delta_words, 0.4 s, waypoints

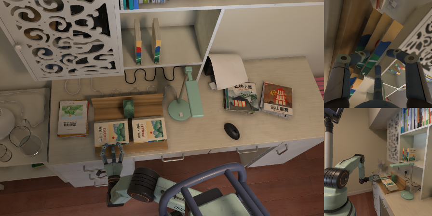R -138 1372 441, -12 0 99, -1 -100 0, 45, tips 0 -30 147, 27 16 146, -26 15 147. Base. Camera 1457, 7 90 43, 100 -8 0

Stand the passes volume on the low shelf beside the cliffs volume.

R left 1 away 11 tipaway 0 close 5t500502499i498498501m502499500 B500500500
